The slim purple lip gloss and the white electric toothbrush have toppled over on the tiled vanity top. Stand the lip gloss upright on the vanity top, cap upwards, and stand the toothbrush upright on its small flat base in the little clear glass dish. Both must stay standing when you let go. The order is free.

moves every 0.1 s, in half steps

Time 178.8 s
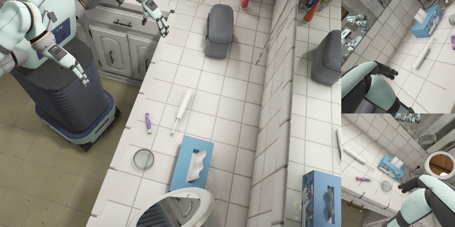C562 R437664368500600500582500443080t513490603i518589604m503590605e363649338 L496683437500600500417500556081t513510603i518411604m503410605e488670517

R498498500 L498496500m500501500
L499500496t500494501i500506501m500506500
L503506492500498500500t500489501i500511501m500512500
L511514478500496500500t500489501i500512501m500512500
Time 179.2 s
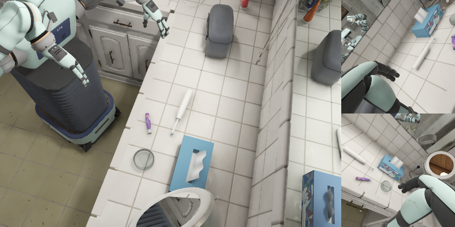C562 R437664368500600500582500443080t513490603i518589604m503590605e363649338 L496683436500600500417500556076t513505604i518417605m503416605e488671516

L520524465502494498500t500488500i500511500m500512500
L528534450502492498500t500489500i500511500m500512500
L535544439502492498500t500495500i500501500m500504500
L537548431502492498500t500487499i500507499m500505499
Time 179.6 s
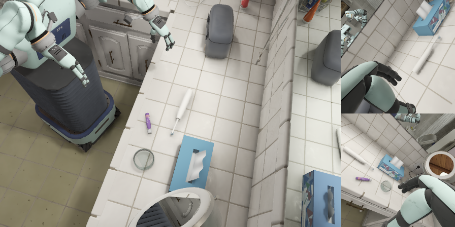C562 R437664368500600500582500443080t513490603i518589604m503590605e363649338 L504693423500600502414499551051t513492605i518428606m504430605e492675506

L539550428502490498500t500498500i500502500m500503500
R496496502 L541552428502490498500t500497500i500504500m500504500
L541552428500490498500t500491499i500507500m500504500
L541552428499490496500t502476495i500516498m500507499e498548424
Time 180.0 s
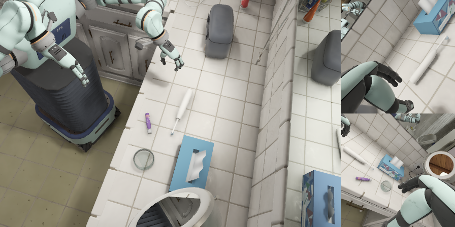C562 R437664368500600500582500443080t513490603i518589604m503590605e363649338 L512703409500600504411498545040t513486604i518434605m504434605e493682490

L541552428501492496500t500496500i500503500m500502500
L541552428502492498500t500508501i500495500m500498500
L539552430500490498500
L535546439499490496500
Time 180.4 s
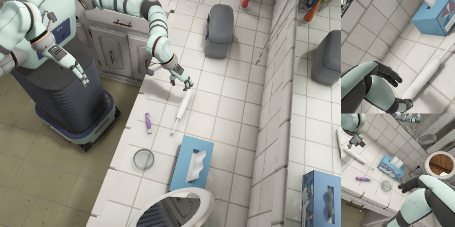C562 R437664368500600500582500443080t513490603i518589604m503590605e363648338 L523717392501600506407498538038t513485604i518435605m504434605e491690473

L530536450499492496500
L521524463499494496500
L513514478
L507506491
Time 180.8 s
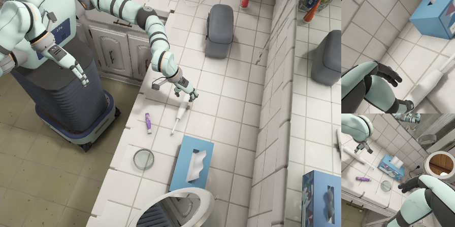C562 R437664368500600500582500443080t513490603i518589604m503590605e363648338 L528722385502600507406499534040t513487604i518434605m504434605e487692462

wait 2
L498496502
hold
L498498502
L498504502
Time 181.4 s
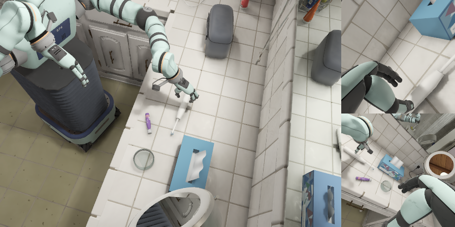C562 R437664368500600500582500443080t513490603i518589604m503590605e363648338 L528723384502600506406500534040t513487604i518434605m504434605e486692462

L498514500
L498526500502500500500
L500536500502502500500
L500534500
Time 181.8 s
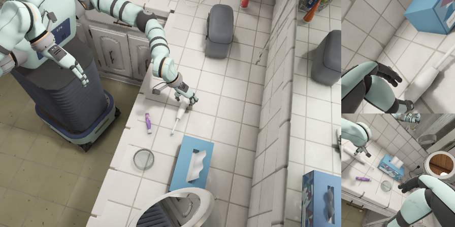C562 R437664368500600500582500443080t513490603i518589604m503590605e363649338 L528729384502600507406500535040t513487604i518434605m504434605e486695461

L498530502
L497524504
L499516504
L499510504
